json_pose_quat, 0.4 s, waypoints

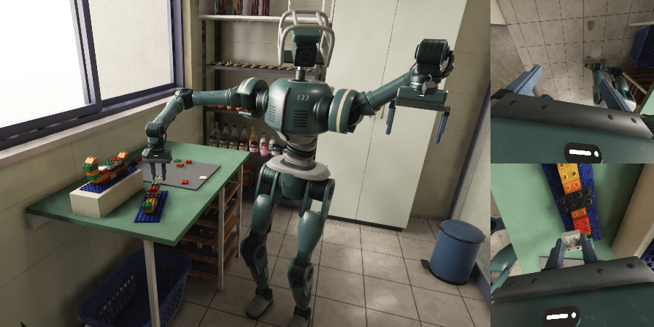R 447 -415 108, -1 1 -100, 57 -82 -1, 30. L 332 479 451, 0 0 -100, 0 -100 0, 110. Base. Camera 1275 559 679, -78 -51 -37, -56 83 4
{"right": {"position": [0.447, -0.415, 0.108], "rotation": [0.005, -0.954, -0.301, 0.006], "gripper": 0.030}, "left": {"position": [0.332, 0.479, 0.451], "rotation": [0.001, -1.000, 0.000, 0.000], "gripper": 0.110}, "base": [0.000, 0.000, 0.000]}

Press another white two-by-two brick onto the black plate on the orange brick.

{"right": {"position": [0.505, -0.399, 0.093], "rotation": [0.003, -0.944, -0.330, 0.004], "gripper": 0.020}}
